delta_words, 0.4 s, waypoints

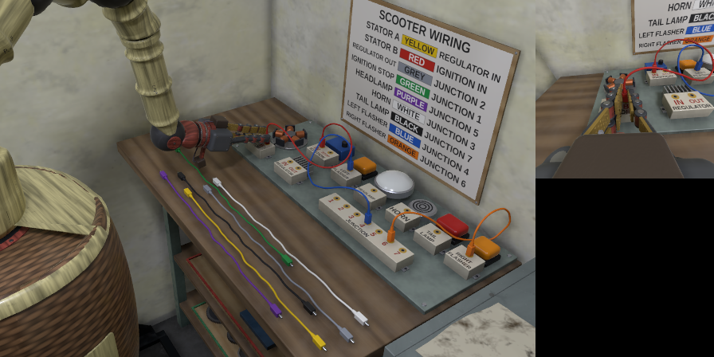R -15 737 1286, 79 32 52, 54 5 -84, 11. Base. Camera 806, 0 56 83, 100 0 0

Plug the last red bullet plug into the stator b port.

R left 1 down 2 tipaway 0 open 10 B500500500
